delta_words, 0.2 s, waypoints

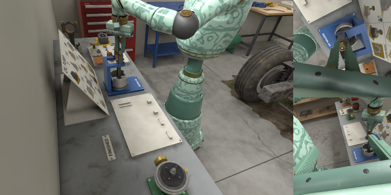R -5 161 1114, 25 40 -88, -95 -6 -30, 110. L -92 380 809, 0 100 0, -96 0 26, 13. Base. Camera 612, 5 63 78, 100 -8 0

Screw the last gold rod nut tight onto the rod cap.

R right 0 L left 1 down 1 cw 27 close 13 B500500500
